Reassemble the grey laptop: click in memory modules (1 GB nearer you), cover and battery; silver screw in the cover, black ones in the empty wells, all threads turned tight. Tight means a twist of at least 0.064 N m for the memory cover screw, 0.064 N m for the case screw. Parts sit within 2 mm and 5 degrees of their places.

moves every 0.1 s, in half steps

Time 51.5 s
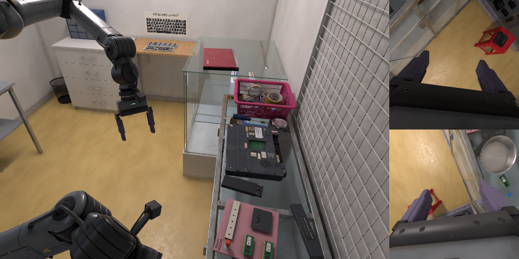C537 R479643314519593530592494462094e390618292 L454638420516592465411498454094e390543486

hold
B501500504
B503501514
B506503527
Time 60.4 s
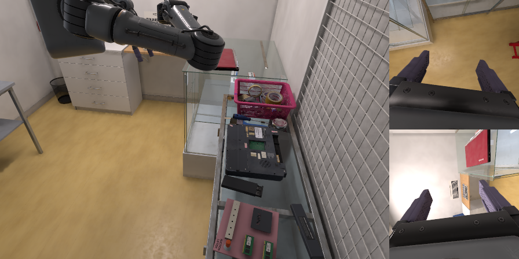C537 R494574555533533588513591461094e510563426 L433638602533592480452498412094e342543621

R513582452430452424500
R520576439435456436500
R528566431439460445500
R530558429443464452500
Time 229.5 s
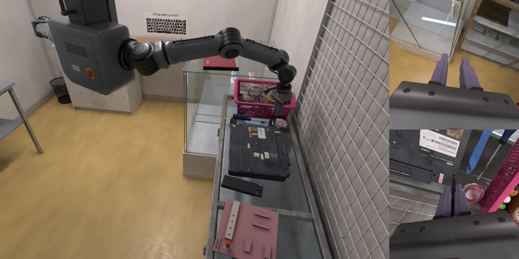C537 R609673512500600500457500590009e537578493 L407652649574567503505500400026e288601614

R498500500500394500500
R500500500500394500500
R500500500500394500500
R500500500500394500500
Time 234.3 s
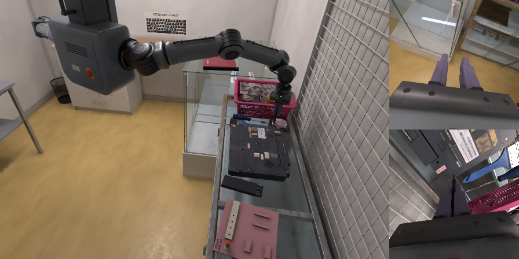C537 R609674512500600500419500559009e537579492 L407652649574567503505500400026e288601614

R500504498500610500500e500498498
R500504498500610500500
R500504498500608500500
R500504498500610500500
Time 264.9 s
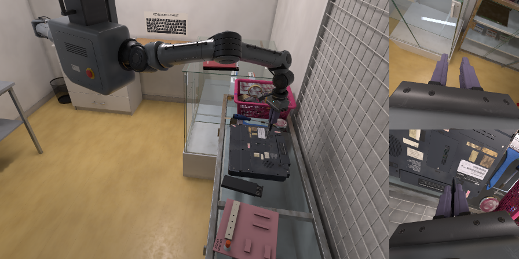C537 R595668485500600500460500592009e529572459 L407652649574567503504500400026e288601614

R463498435500472500500e469462458
R461498425500470502500e463456460
R456500414498468500500e459456459
R451500409500466500500
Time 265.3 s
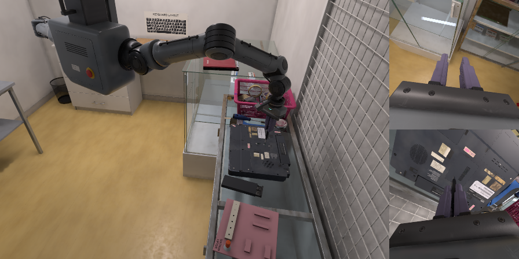C537 R588668471500600500442500581009e521563449 L407652649574567503504500400026e288600614

R451500407500464502500
R451500409498464500500
R451500411498464500500
R451500411500464500500
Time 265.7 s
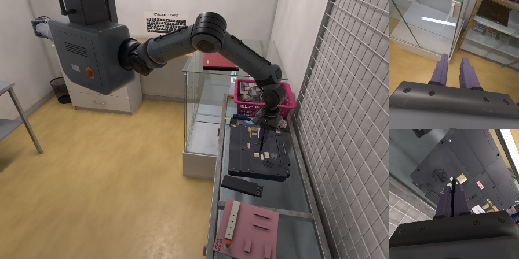C537 R576668449500600500419500559009e512555442 L407652649574567503504500400026e288600614

R453498411500464500500
R453498411500464500500
R451500411500464500500
R452500413500464500500
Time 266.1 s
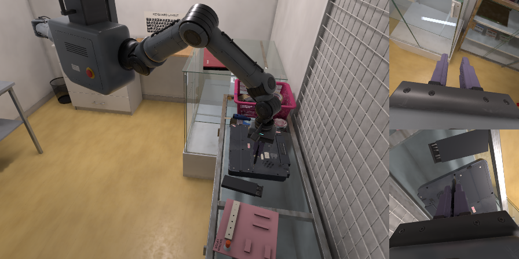C537 R565668429500600500406500534009e504549438 L407652649574567503504500400026e288600614

R453500411498462500500e483486498
R453500411498462500500e487490499
R453498411500464500500
R454502414500466500500
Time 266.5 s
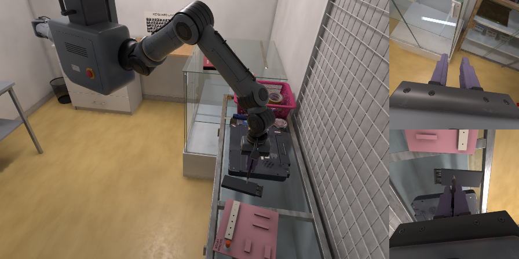C537 R555668409500600500400500506009e500547437 L407652649574567503505500400026e288601614

R456506420500468500500
R465512434500472500500
R473514447500478500500
R475518457498482500500
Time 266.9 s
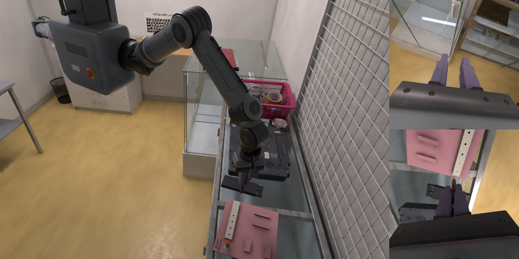C537 R547670393500600500401500484009e499550434 L407652649574567503504500400026e288601614

R477520458498482500500
R477520458500482500500
R477520458500484498500
R484516469500488500500
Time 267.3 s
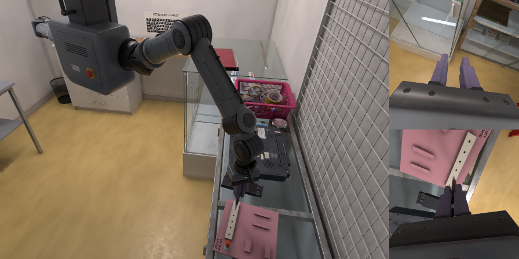C537 R542674385500600500404500473009e500554430 L407652649574567503504500400026e288601614

R495506487500494500500
hold
hold
R498500500
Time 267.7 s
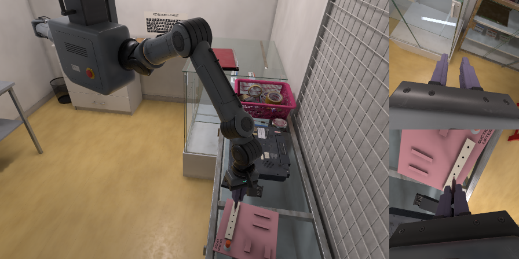C537 R541675382500600500405500469009e500555430 L407652649574567503505500400026e288601614

hold
R500500500
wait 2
R500504500
R500512500
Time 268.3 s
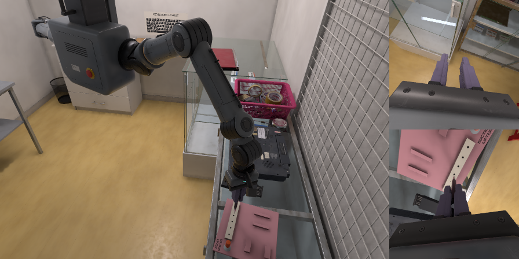C537 R541676382500600500405500469009e500555430 L407652649574567503504500400026e288601614

R500516500
R500512500
R500506500
hold
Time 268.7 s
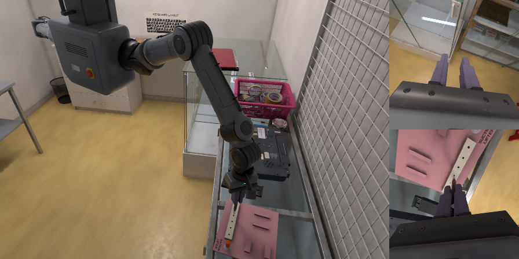C537 R541678382500600500405500469009e500557429 L407652649574567503504500400026e288601614

R500496500
R500490500
R516478515500492500500
R543464541500478500500
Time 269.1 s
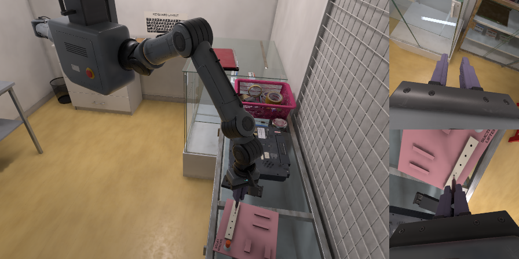C537 R542676383500600500406500466009e500555430 L407652649574567503504500400026e288601614

R562458559500468500500
R566464566500466500500
R566474566500466500500
R567488564502464500500
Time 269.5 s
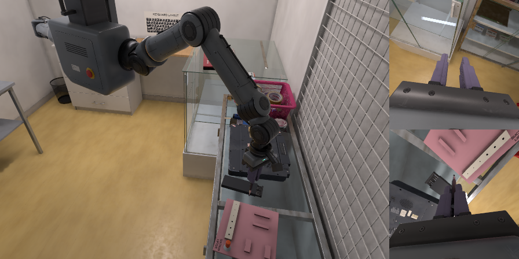C537 R556668397500600499417500444009e506550439 L407652649574567503505500400026e288601614

R570496565502464500500
R568500566500464500500
R568500566500464500500
R570500565500466500500
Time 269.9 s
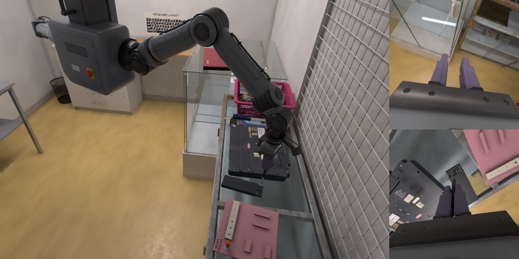C537 R573668414500600500439500421009e513552447 L407652649574567503505500400026e288601614

R568500566500466500500
R568500566500464500500
R568500566500464500500
R568500566500464498500
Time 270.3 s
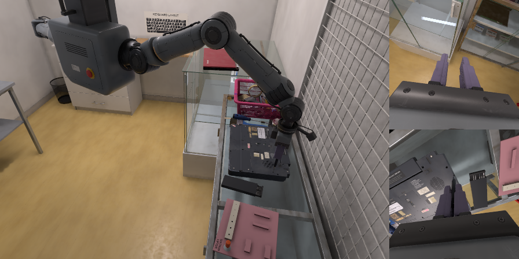C537 R588668429499600500463499407009e521557455 L407652649574567503505500400026e288601614

R565500562501466498500
R561500557502468500500
R552500551500472500500
R541502541500478500500
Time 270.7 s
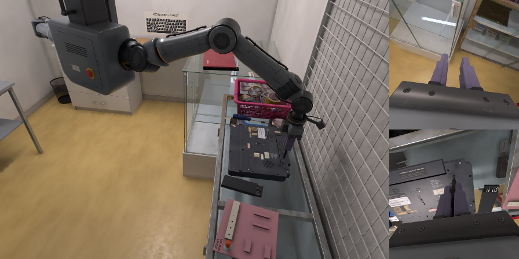C537 R601668442500600500486500401009e528563462 L407652649574567503505500400026e288601614

R527502526500488498500
R513500509
R502498501500500500500
hold
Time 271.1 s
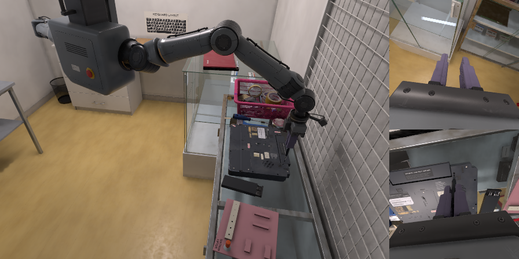C537 R603668444500600500489500401009e529565465 L407652649574567503504500400026e288601614

hold
R500512500
R500522500
R500522500
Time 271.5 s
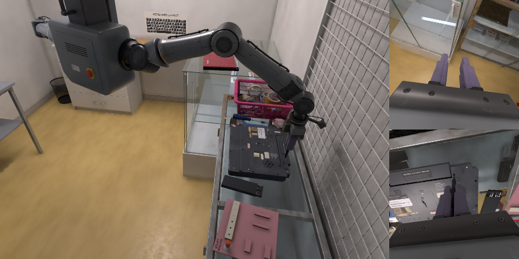C537 R603671444500600500489500401009e530567465 L407652649574567503505500400026e288601614

R502516500
R502508501
R503504503
hold
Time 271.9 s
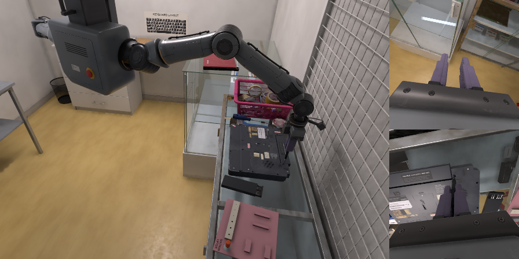C537 R604673444500600500489500401009e530568465 L407652649574567503505500400026e288601614

hold
hold
hold
hold
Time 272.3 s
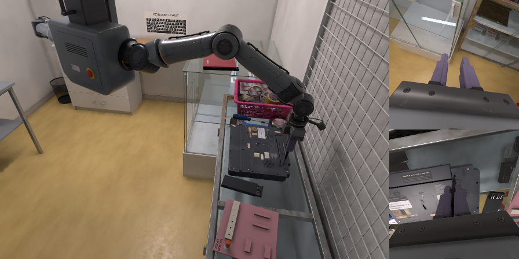C537 R604673444500600500489500401009e530569465 L407652649574567503505500400026e288601614

hold
R496500501
R494500501
R494500501
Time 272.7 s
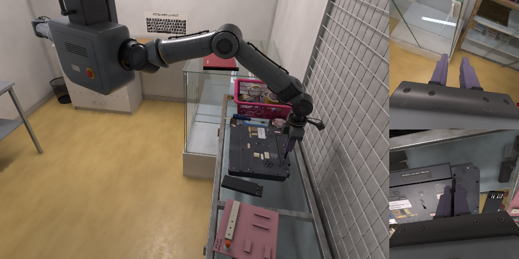C537 R603673444500600500489500401009e530568465 L407652649574567503505500400026e288601614

hold
hold
hold
hold
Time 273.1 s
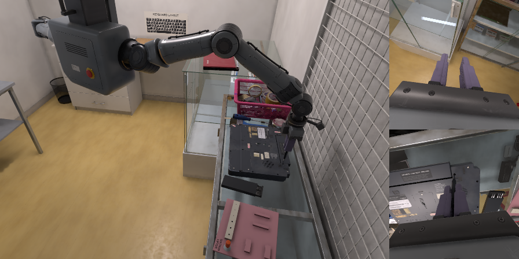C537 R602673444500600500489500401009e530568464 L407652649574567503505500400026e288601614

hold
hold
R501502498
hold
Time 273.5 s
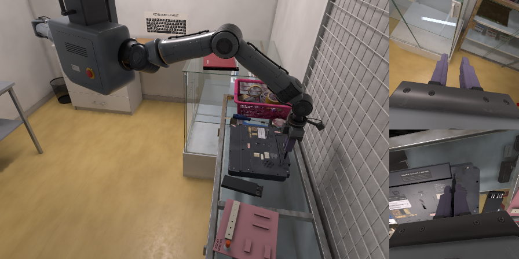C537 R603673444500600500489500401009e530568464 L407652649574567503504500400026e288601614

hold
R502500500
R503500497
hold
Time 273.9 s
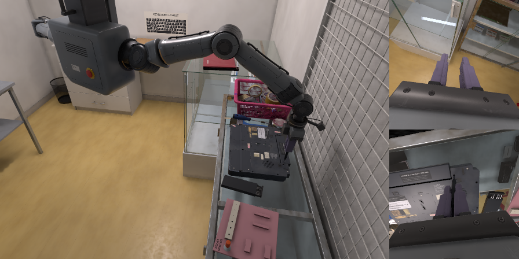C537 R603673444500600500489500401009e530568464 L407652649574567503505500400026e288601614

R500500498
R501498498
R503498495
R503498495
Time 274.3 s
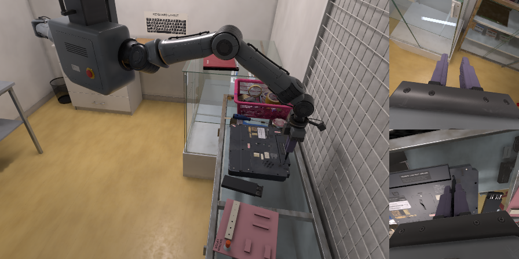C537 R603673443500600500489500401009e530569464 L407652649574567503505500400026e288601614

hold
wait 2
R499500502
R499502502
R499502502
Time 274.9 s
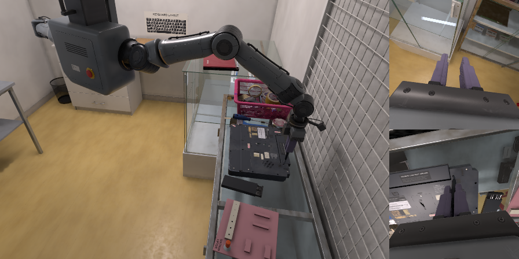C537 R603673443500600500489500401009e530569464 L407652649574567503505500400026e288601614

R497502503
R499504502
R499506502
hold
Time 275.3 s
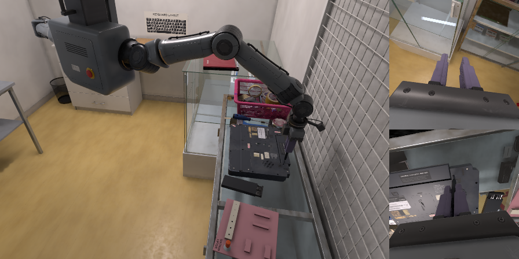C537 R603674444500600500489500401009e530569464 L407652649574567503504500400026e288601614

hold
hold
R498502500502544500500
R498504500502588500500
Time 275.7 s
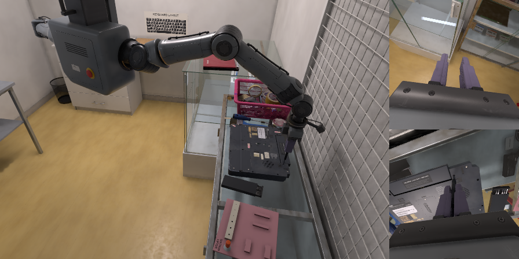C537 R603674444500600500466500406009e530569463 L407652649574567503504500400026e288601614

R500504502500600500500
R500504502500602500500
R500504500500604500500
R500504500500604500500e499516486
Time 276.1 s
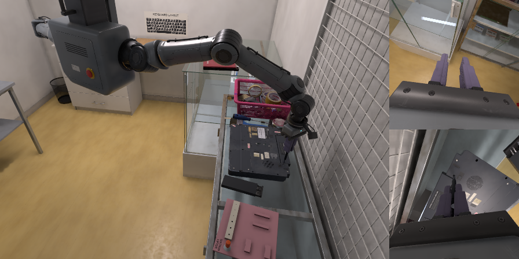C537 R603674444500600500410500457009e530572459 L407652649574567503505500400026e288601614

R500504500500604500500
R500504500502604500500
R500504500502604500500
R500504500500604500500
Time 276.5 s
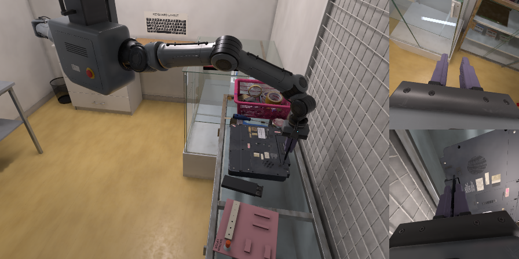C537 R603674444500600500406500535009e530576456 L407652649574567503504500400026e288600614

R500504500500604500500
R500504498500604500500
R500504498502604500500
R500504498500604500500
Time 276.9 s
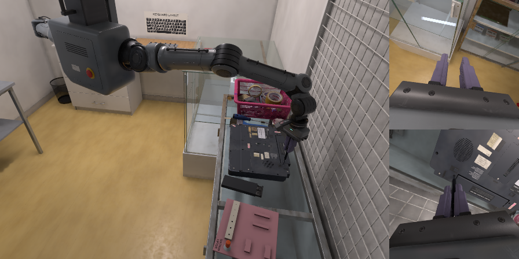C537 R603674444500600500450500587009e530582455 L407652649574567503505500400026e288600614

R500504498500604500500
R500504498500596500500
R500504498500558500500
R500504500500520500500
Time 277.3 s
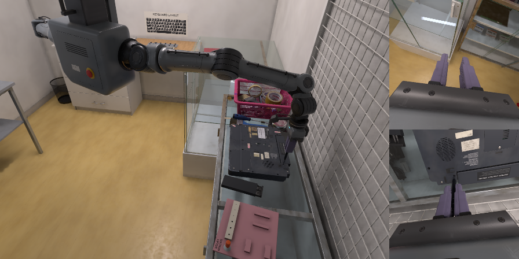C537 R603674444500600500514500599009e531585455 L407652649574567503505500400026e288600614

hold
hold
R500500498
R501496498500492498500
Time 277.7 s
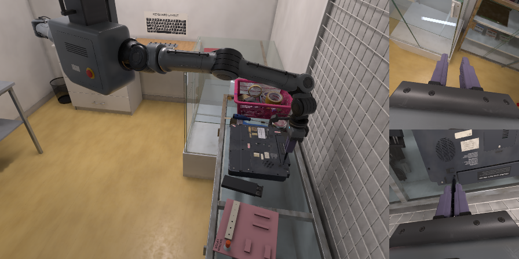C537 R603674443500600500513500599009e531585456 L407652649574567503504500400026e288601614

R502494500500458498500
R500496502500420500500
R500500502500402500500e496474501
R500500500500398500500
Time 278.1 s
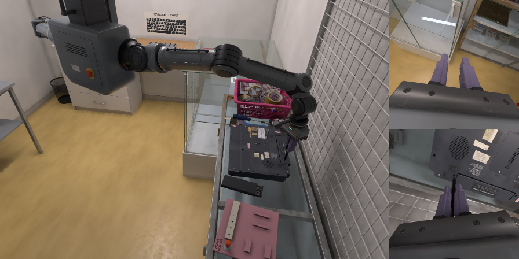C537 R604673444500600500463500593009e530582455 L407652649574567503505500400026e288601614

R500498498500400500500
R500500500500400500500
R500500502500400500500
R500500500500400500500
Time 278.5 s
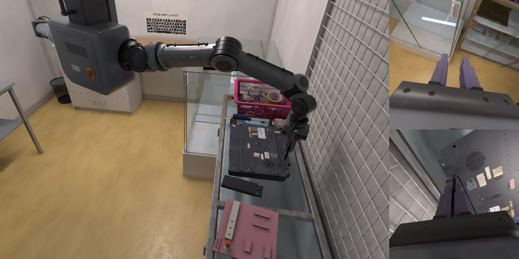C537 R603673444500600500408500540009e530577456 L407652649574567503505500400026e288601614

R500498500500400498500
R500500500500400498500
R500500500500400500500
R498500500500400500500
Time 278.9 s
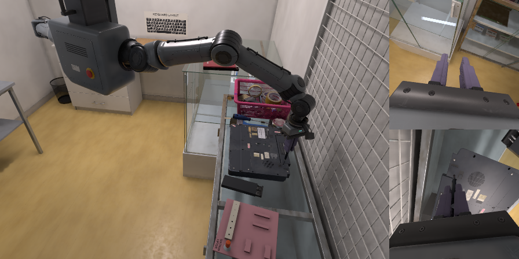C537 R603673444500600500410500455009e529572459 L407652649574567503505500400026e288601614

R500500500500400500500
R500500498500400500500
R500500498500400500500
R500498500500400500500
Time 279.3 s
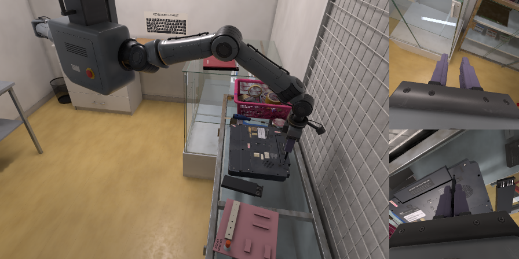C537 R603673444500600500468500405009e530569462 L407652649574567503505500400026e288601614

R500500500500400500500
R500500500502400500500
R500500498502402500500
R501500498500402500500
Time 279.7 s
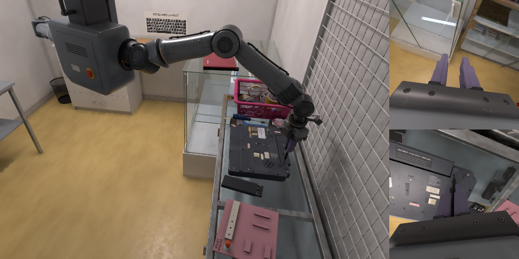C537 R603673443500600500543500410009e531568466 L407652649574567503505500400026e288601614

R502500500500400500500
R500500500500400500500
R500500500500400500500
R502500500502400500500
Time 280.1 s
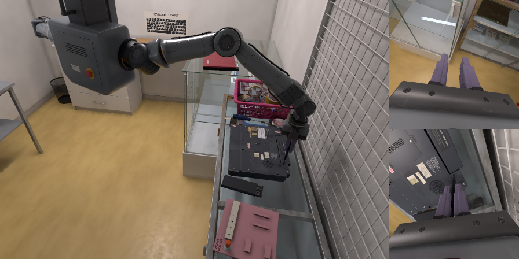C537 R603673443500600500594500466009e533570470 L407652649574567503505500400026e288601614

R502498500502400500500
R500500500500408500500e510522516
R500504500500444500500
R500508502500488500500
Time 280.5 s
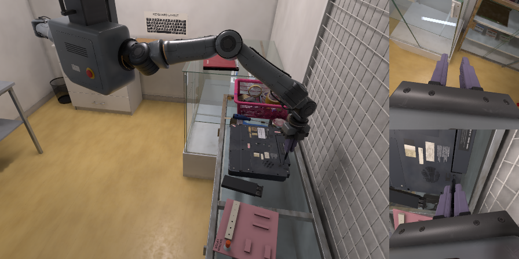C537 R603673443500600500598500519009e534574473 L407652649574567503505500400026e288601614

R498506500500544500500
R498504500500588500500
R498504500500608500500
R498504500502612500500
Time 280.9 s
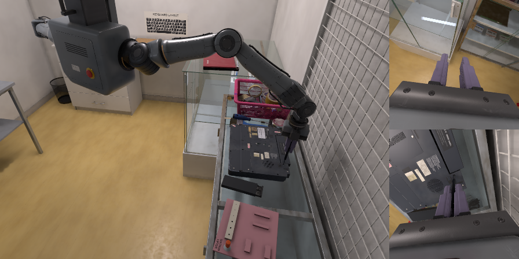C537 R603674443499600500590500456009e533572471 L407652649574567503504500400026e288601614

R498504500500610498500
R498504500500610500500
R498504500500612500500
R498504500500612500500
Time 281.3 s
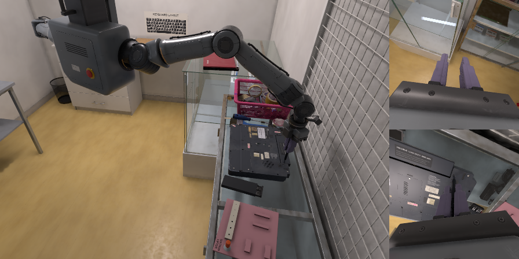C537 R603674443500600500537500407009e531569467 L407652649574567503504500400026e288601614

R499504502500610500500
R499504502500610500500
R499504502500612500500
R498504500500612500500
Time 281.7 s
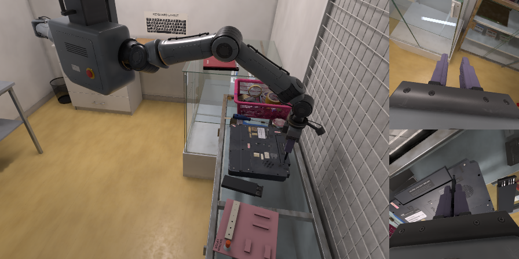C537 R603674444500600500447500415009e530570462 L407652649574567503504500400026e288601614

R500504500501610498500
R500504500500610500500
R499504502500612500500
R499504502500612500500
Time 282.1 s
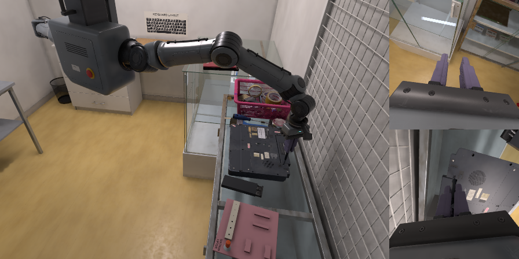C537 R603674444500600500402500483009e529573458 L407652649574567503504500400026e288601614

R499504502502610500500e502520489
R498504500502612500500
R498504500502612500500
R500504502502610501500
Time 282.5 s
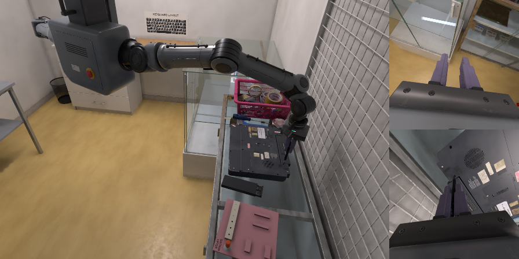C537 R603674444501600500421501562009e529578455 L407652649574567503504500400026e288601614

R500504502500610502500
R498504500500610500500
R498504499502612500500
R498504500502612500500
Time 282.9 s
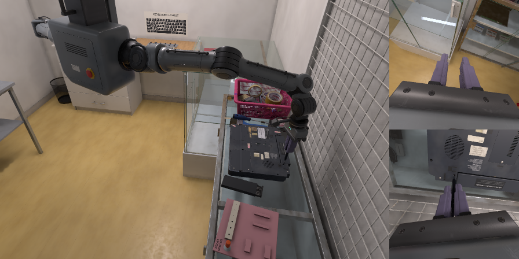C537 R604674443500600500494500600009e530584455 L407652649574567503505500400026e288601614

R498504500500610502500
R498504500500610502500
R496504501500610500500
R496504501502602500500
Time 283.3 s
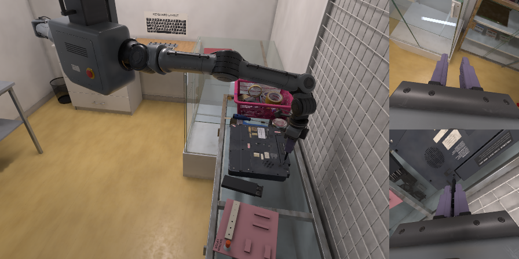C537 R604674443500600499569500572009e531587456 L407652649574567503505500400026e288601614

R498504500502564500500
hold
R499504502500504500500
hold
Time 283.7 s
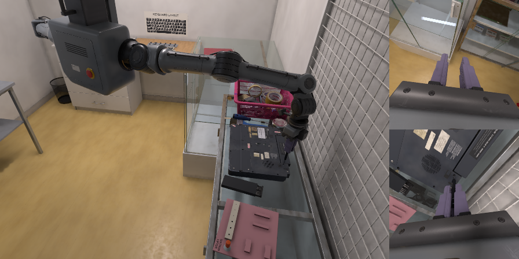C537 R603674443500600499581500558009e531588456 L407652649574567503504500400026e288601614

hold
hold
R500500500
R500496500502492500500
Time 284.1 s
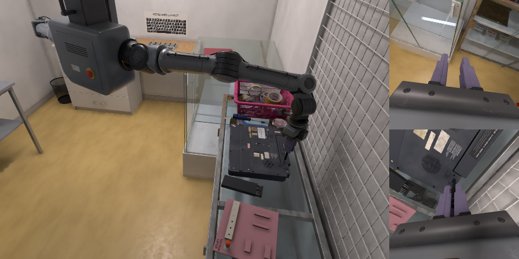C537 R604674443500600500581500559009e531588456 L407652649574567503505500400026e288601614

R500494502500454500500
R500496502500414500500
R500498502500396500500
R500500500500394500500
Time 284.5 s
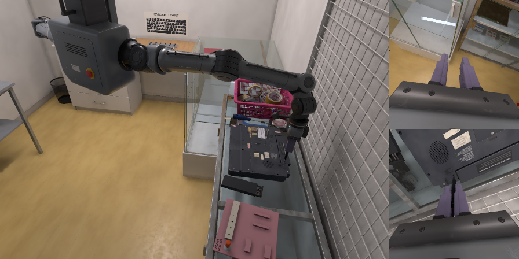C537 R604673444500600500529500596009e531586455 L407652649574567503505500400026e288601614

R500500500500394500500
R500500502500392500500
R500500502500392500500
R500500500498394500500e496472501
